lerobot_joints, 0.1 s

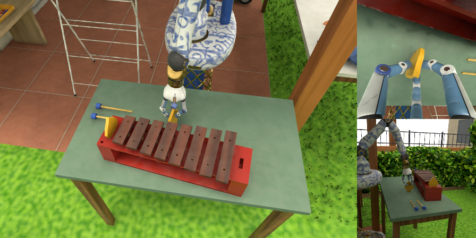R joints -12 36 -15 126 27 12 87, 465 -24 84, 16 -6 -99, -38 -93 0, 24, tips 0 -20 146, 17 10 146, -17 10 146. Torso joints 588. Base. Camera 1114 102 901, -60 -9 -79, -16 99 0
{"j1.pos": -12.3, "j2.pos": 35.7, "j3.pos": -15.4, "j4.pos": 125.6, "j5.pos": 26.6, "j6.pos": 11.7, "j7.pos": 86.9, "grip.pos": 17, "thumb_x.pos": 0.0, "thumb_y.pos": -20.5, "thumb_z.pos": 146.0, "index_x.pos": 17.0, "index_y.pos": 9.8, "index_z.pos": 146.0, "middle_x.pos": -16.6, "middle_y.pos": 9.8, "middle_z.pos": 146.1, "t1.pos": 587.9, "forward.pos": 0.0, "left.pos": 0.0, "turn_left.pos": 0.0}

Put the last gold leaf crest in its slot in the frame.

{"j1.pos": -11.4, "j2.pos": 36.4, "j3.pos": -14.5, "j4.pos": 125.6, "j5.pos": 26.9, "j6.pos": 10.8, "j7.pos": 86.5, "grip.pos": 18, "thumb_x.pos": 0.0, "thumb_y.pos": -21.1, "thumb_z.pos": 146.4, "index_x.pos": 18.5, "index_y.pos": 10.1, "index_z.pos": 146.9, "middle_x.pos": -17.9, "middle_y.pos": 10.1, "middle_z.pos": 146.9, "t1.pos": 588.0, "forward.pos": 0.0, "left.pos": 0.0, "turn_left.pos": 0.0}
